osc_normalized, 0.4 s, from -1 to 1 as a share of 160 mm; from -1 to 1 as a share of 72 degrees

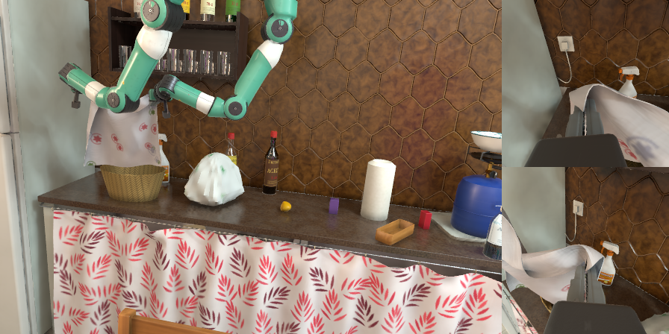R 356 141 461, 94 1 -34, 1 -100 0, 2. L 500 349 462, 84 -37 -41, -41 -91 0, 2. Base. Camera -1150 503 602, 85 -47 -25, -47 -88 7

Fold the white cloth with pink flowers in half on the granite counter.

[0.000, 0.000, 0.058, 0.000, 0.000, 0.000, 0.98, 0.002, 0.001, 0.053, 0.000, 0.000, 0.000, 0.99, 0.000, 0.000, 0.000]
